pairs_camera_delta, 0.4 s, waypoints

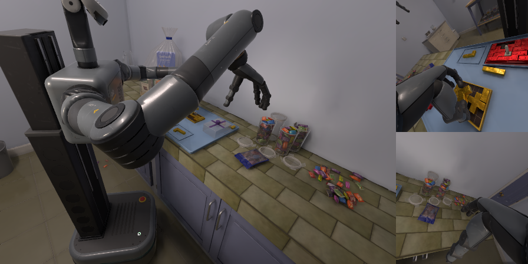R 151 -96 589, -7 84 54, 98 -4 18, 96, tips 17 -11 123, 29 104 124, 6 105 125, -18 105 121. L -42 -161 1212, -8 84 54, -11 -54 83, 17, tips 17 -23 108, 26 -68 109, 6 -45 64, -14 -42 56. Base. Camera 1345, 8 -84 -54

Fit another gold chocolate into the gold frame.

R: position x=+0 y=+0 z=+0 thumb thumb_x=+0 thumb_y=+0 thumb_z=+1 index index_x=+0 index_y=+0 index_z=+0 middle middle_x=+0 middle_y=-1 middle_z=+0 ring ring_x=+0 ring_y=+0 ring_z=+0 | L: position x=-15 y=+12 z=-14 rotation rx=-2.5 ry=+26.9 rz=+17.6 grip=-15 thumb thumb_x=+1 thumb_y=-4 thumb_z=-2 index index_x=+0 index_y=+6 index_z=-2 middle middle_x=+0 middle_y=+0 middle_z=+0 ring ring_x=+0 ring_y=+0 ring_z=+0 | base forward=+0 left=+0 turn_left=+0.0
